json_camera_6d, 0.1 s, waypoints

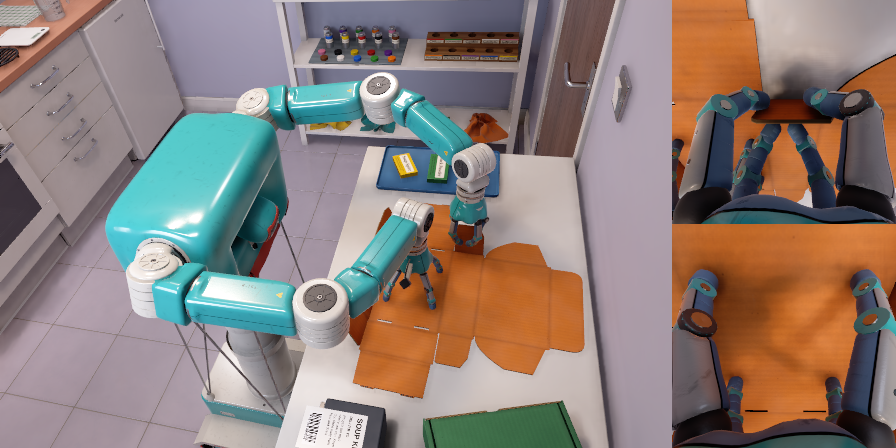R 178 136 1198, 11 70 70, -48 -58 66, 126, tips 0 -73 123, 73 0 123, 0 74 122, -73 0 123. L 305 34 1231, 8 76 65, 88 -35 31, 31, tips 0 31 123, 26 0 124, 0 -13 124, -14 0 123. Base. Camera 973, -11 -70 -71
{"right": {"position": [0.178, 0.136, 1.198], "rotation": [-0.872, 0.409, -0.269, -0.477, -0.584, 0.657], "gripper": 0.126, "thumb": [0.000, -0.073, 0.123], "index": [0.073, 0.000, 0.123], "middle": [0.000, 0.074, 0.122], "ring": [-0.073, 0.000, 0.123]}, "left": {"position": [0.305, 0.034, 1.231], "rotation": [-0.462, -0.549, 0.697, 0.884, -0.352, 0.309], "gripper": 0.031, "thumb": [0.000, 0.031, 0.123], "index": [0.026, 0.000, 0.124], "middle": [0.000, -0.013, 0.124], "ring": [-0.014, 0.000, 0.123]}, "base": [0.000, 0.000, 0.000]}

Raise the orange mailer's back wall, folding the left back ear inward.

{"right": {"position": [0.179, 0.146, 1.208], "rotation": [-0.873, 0.406, -0.272, -0.476, -0.582, 0.659], "gripper": 0.119, "thumb": [0.000, -0.069, 0.125], "index": [0.068, 0.000, 0.125], "middle": [0.000, 0.067, 0.124], "ring": [-0.070, 0.000, 0.124]}, "left": {"position": [0.305, 0.038, 1.227], "rotation": [-0.465, -0.576, 0.673, 0.880, -0.383, 0.281], "gripper": 0.026, "thumb": [0.000, 0.031, 0.123], "index": [0.025, 0.000, 0.123], "middle": [0.000, -0.007, 0.124], "ring": [-0.008, 0.000, 0.123]}, "base": [0.000, 0.000, 0.000]}
